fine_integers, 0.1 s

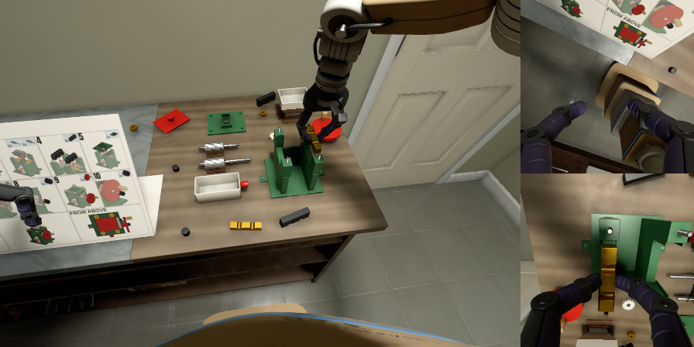R 494 -195 158, 3 1 -100, -1 100 1, 9, tips 0 -13 145, 0 13 146. L 271 335 256, 0 0 -100, 47 -89 0, 45, tips 0 31 146, 0 -31 146. Base. Camera 91 -7 577, 59 -8 -80, -13 -99 0
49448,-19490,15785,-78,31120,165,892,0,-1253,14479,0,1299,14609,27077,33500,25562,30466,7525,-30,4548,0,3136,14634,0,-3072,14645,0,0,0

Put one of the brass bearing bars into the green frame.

49396,-19537,15431,-84,31077,278,0,0,1604,12773,0,-2791,11741,27061,33449,25583,30484,7525,-28,4601,0,3202,14631,0,-3106,14676,-2,7,1
